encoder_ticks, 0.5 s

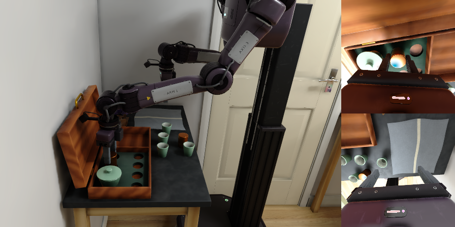R joints -13 5 -20 115 -1 -101 22, 357 -115 167, 0 0 -100, 0 -100 0, 110. L joints 26 2 2 53 -4 -78 -14, 571 245 62, 0 0 -100, -26 -96 0, 42. Torso joints 945. Base. Camera 454 1040 600, -10 -90 -41, -99 8 6
1898,2102,1819,3354,2035,903,2296,110,2342,2067,2066,2647,2008,1158,1890,42,945,0,0,2048

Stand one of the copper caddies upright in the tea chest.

1899,2102,1819,3352,2035,902,2296,110,2350,2068,2065,2621,2009,1176,1889,37,945,0,0,2048
